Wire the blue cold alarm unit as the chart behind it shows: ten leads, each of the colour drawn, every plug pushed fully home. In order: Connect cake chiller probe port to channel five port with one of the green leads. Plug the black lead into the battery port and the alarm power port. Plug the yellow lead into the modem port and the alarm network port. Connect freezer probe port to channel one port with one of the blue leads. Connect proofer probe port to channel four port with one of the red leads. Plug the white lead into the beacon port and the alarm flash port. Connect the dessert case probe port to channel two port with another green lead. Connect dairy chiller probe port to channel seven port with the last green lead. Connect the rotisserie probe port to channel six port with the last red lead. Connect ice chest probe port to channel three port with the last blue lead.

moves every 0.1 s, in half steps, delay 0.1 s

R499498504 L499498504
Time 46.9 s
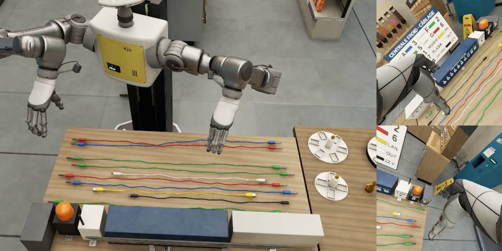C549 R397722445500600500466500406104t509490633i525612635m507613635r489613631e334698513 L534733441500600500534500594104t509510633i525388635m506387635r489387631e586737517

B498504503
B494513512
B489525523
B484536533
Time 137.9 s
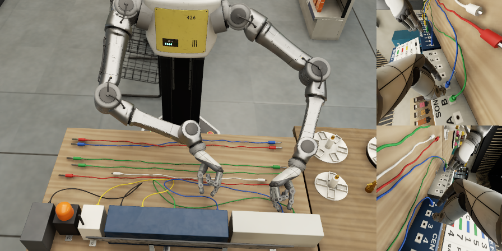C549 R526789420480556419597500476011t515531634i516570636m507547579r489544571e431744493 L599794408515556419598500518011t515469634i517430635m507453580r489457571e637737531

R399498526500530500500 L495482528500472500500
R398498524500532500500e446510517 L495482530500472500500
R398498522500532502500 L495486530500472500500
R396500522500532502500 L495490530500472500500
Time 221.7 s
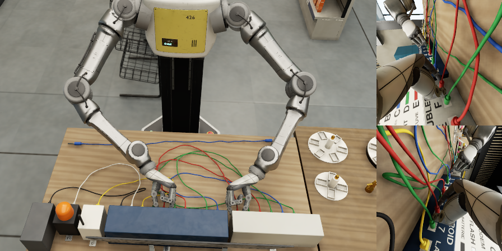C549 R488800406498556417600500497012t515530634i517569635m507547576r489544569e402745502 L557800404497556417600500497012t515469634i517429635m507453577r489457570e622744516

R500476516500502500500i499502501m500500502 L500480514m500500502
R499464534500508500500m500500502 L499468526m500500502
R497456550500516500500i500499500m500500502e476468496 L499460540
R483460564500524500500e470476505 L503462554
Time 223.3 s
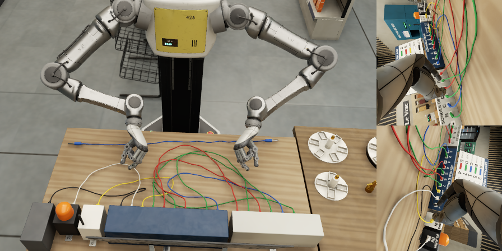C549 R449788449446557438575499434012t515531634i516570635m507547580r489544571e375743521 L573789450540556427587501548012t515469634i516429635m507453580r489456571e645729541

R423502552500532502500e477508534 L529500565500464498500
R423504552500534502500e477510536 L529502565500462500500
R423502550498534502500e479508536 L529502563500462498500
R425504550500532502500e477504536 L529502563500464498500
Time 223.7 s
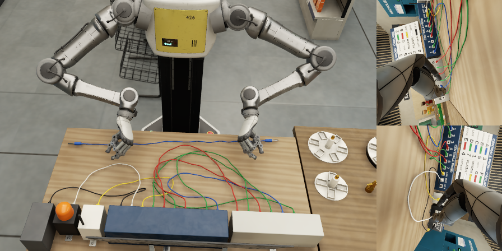C549 R434789459434557450560500420012t515531634i516570635m507547580r489544571e369744530 L580789463556556439574501568012t515469634i516429635m507453580r489456571e646733546

R423504550500532502500e477500536 L531504563500464498500
R423506552500532502500e477500538 L531506561500462498500
R423506550500532502500e477498540 L529508561500462498500
R423508550500532500500e479496540 L529510561500464498500
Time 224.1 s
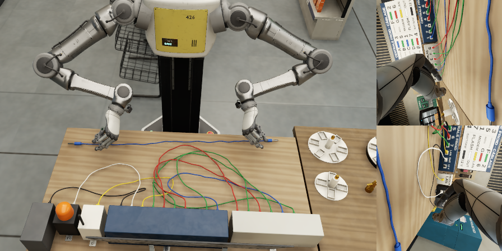C549 R415790473423556469537500407012t515531634i516570635m507547580r489544571e363744539 L589790480572556459550500587012t515469634i516429635m507453580r489456571e645739550

R425512550500532500500e479496540 L529514561500464498500
R431518545500532502500e485502534 L527522553500462498500
R441526537500530502500e493508526 L521530540500462498500e472562517
R462536523500524502500e502518514 L512536520500462500500e460578517
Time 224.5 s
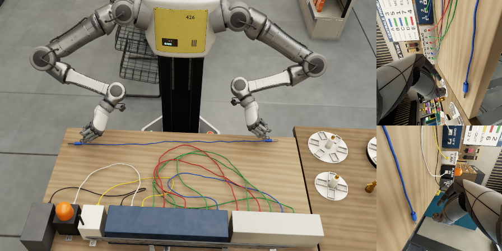C549 R401792483419557485518500402012t515531634i516570635m507547580r489544571e358742548 L595792492579556477528500596012t515469634i516429635m507453580r489456571e643748554

R482540510500516502500 L502536504500464500500e450588515
R494532504500508500500 L496528496500474498500e445588525
R498518502 L498518496500482498500e451576537
R500508504 L502508502e469546527
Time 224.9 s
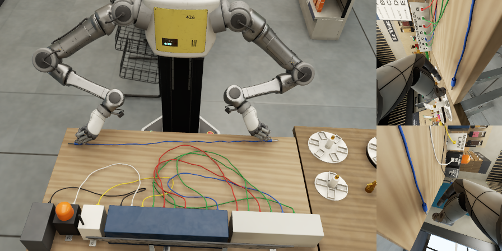C549 R394800487417556498502499400012t515531634i516570635m507547580r489544571e359746550 L597800497583556500500500600012t515469634i516429635m507453580r489456571e634765559

hold
L500500500
hold
hold
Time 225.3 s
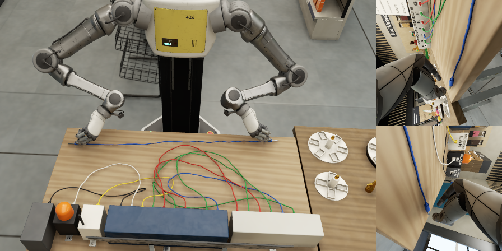C549 R394801488417556498502499400012t515531634i516570635m507547580r489544571e359747550 L598801497583556504495500600012t515469634i516429635m507453580r489456571e630771563

hold
R502498502 L500500502
L502500500
L502500500
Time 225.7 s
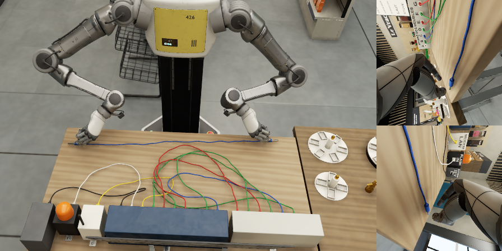C549 R394801487417556498502499400012t515531634i516570635m507547580r489544571e359747550 L598801497583556503496500600012t515469634i516429635m507453580r489456571e630771563

hold
hold
R498512502 L500512504e490514514
R496526502500498500500 L502526504500498500500e483526528
R498532502 L502532502e479528532
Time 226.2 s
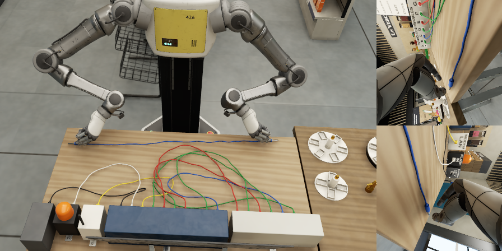C549 R394802487417556498502500400012t515531634i516570635m507547580r489544571e360748550 L598803497583556503496500600012t515469634i516429635m507453580r489456571e629772564

R500530500 L500530502e479526532
R500524500 L500524502e483522526
R502516502 L500516502e486516518
L500508502e492508510
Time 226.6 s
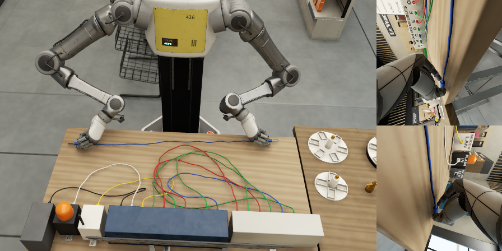C549 R393809487417556498503500400012t515531634i516570635m507547580r489544571e361750551 L598809497583556504495500600012t515469634i516429635m507453580r489456571e625777571

R500504502 Lt500498500i500501500
Lt501491498i502508498m500500498r500500499
Rt500502500i500499500 Lt502483495i503516495m500500496r500500497
Rt501505500i501496500 Lt502474491i504525491
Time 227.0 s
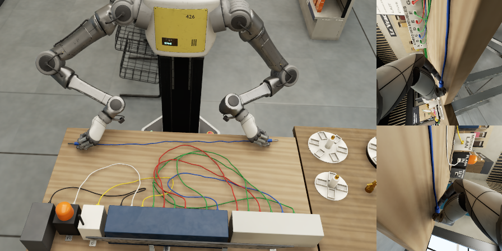C549 R393809487417556498503499400012t515531634i516570635m507547580r489544571e361750551 L598810497583556504495500600011t515469634i516430635m507453580r489456571e624778572

Lt502476491i503521492m500500497r500500497
Rt501506500i501495500 Lt502476491i503517493m500500497r500500497
R500504502t501507500i501494500 Lt502476491i503517493m500500497r500500497
Rt502508499i501493500 Lt502475491i503518493m500500497r500499497
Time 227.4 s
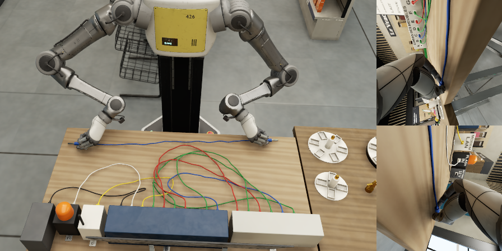C549 R393809487417556498503499400011t515531635i516569636m507547580r489544571e361750551 L598809497583556504495500600001t516463633i518439633m507453575r489456567e624778572

Rt502510499i501492500 Lt502475490i503519492m500500497r500499497
Rt502510499i501491499 Lt502475490m500500497r500499497
Rt502510499i502489499 Lt503475490m500500497r500499497
Rt502511499i502490499 Lt503475490m500499497
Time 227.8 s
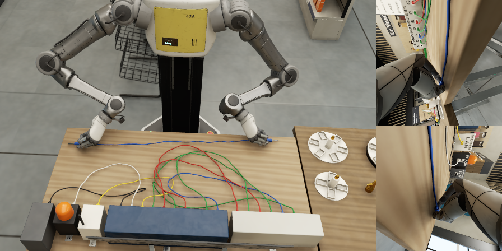C549 R393809487417556497503499400005t516534636i517565637m507547580r489544571e361750551 L598809497583556504495500600001t516463633i517439633m508453571r489455563e624778572

Rt501509498i501493498 Lt502475490r500499498
Rt502518494i502485494m500500499r500500499 Lt502475490m499499499r500499499
Rt504528489i505475489m500500496r500500497 Lt502475490
Rt504535485i506468485 Lt502475490
